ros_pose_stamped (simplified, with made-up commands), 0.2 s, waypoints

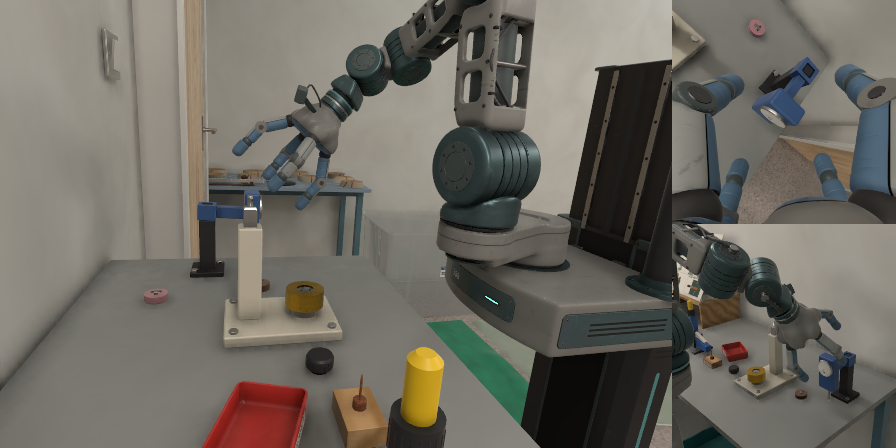R 492 -168 189, 64 0 -77, 0 -100 1, 111, tips 0 -65 162, 77 0 160, 0 64 162, -74 0 161. Base. Camera 564 603 297, -24 -94 -25, -97 23 6
pose: {position: {x: 0.4917, y: -0.1684, z: 0.1887}, orientation: {x: 0.940, y: 0.002, z: 0.343, w: 0.002}}
gripper: {position: 0.1106}
thumb: {thumb_x: 0.0000, thumb_y: -0.0654, thumb_z: 0.1618}
index: {index_x: 0.0774, index_y: 0.0000, index_z: 0.1601}
middle: {middle_x: 0.0000, middle_y: 0.0642, middle_z: 0.1617}
ring: {ring_x: -0.0741, ring_y: 0.0000, ring_z: 0.1605}
base: {forward: 0.0000, left: 0.0000, turn_left: 0.000}

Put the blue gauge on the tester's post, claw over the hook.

gripper: {position: 0.1604}
thumb: {thumb_x: 0.0000, thumb_y: -0.0924, thumb_z: 0.1579}
index: {index_x: 0.1185, index_y: 0.0000, index_z: 0.1432}
middle: {middle_x: 0.0000, middle_y: 0.0933, middle_z: 0.1578}
ring: {ring_x: -0.1164, ring_y: 0.0000, ring_z: 0.1438}
